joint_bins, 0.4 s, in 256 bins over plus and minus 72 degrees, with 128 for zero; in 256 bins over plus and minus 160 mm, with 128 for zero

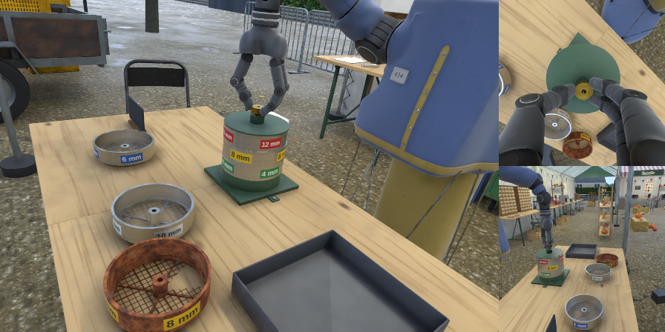R joints 129 24 -114 114 -69 30 47, 657 -41 215, -2 0 -100, -66 75 1, 21, tips 0 -21 176, 15 22 178, -15 23 178. Torso joints 509. Camera 1049 622 445, -45 -76 -46, -88 46 9

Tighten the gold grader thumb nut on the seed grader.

125 130 132 128 124 126 176 11 128 128 128 128 128 128 128 128 128 130
